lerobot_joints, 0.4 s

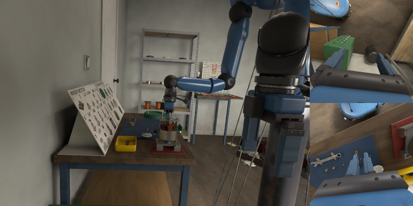R joints -10 0 93 0 -94 21, 430 -156 73, -1 0 -100, 19 98 0, 18. L joints 48 9 106 0 -115 -48, 345 510 201, 0 0 -100, 0 100 0, 94. Torso joints 834. Base. Camera 589 848 350, -8 -98 -16, -100 7 6
{"right_j1.pos": -9.5, "right_j2.pos": -0.1, "right_j3.pos": 93.3, "right_j4.pos": 0.1, "right_j5.pos": -93.5, "right_j6.pos": 20.7, "right_grip.pos": 19, "left_j1.pos": 48.0, "left_j2.pos": 8.9, "left_j3.pos": 105.9, "left_j4.pos": 0.0, "left_j5.pos": -114.7, "left_j6.pos": -48.0, "left_grip.pos": 100, "t1.pos": 833.8, "forward.pos": 0.0, "left.pos": 0.0, "turn_left.pos": 0.0}

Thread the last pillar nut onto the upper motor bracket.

{"right_j1.pos": -6.9, "right_j2.pos": -1.0, "right_j3.pos": 88.2, "right_j4.pos": -0.2, "right_j5.pos": -87.0, "right_j6.pos": 7.7, "right_grip.pos": 19, "left_j1.pos": 48.0, "left_j2.pos": 8.9, "left_j3.pos": 105.8, "left_j4.pos": 0.0, "left_j5.pos": -114.7, "left_j6.pos": -48.0, "left_grip.pos": 100, "t1.pos": 833.9, "forward.pos": 0.0, "left.pos": -0.1, "turn_left.pos": 0.0}
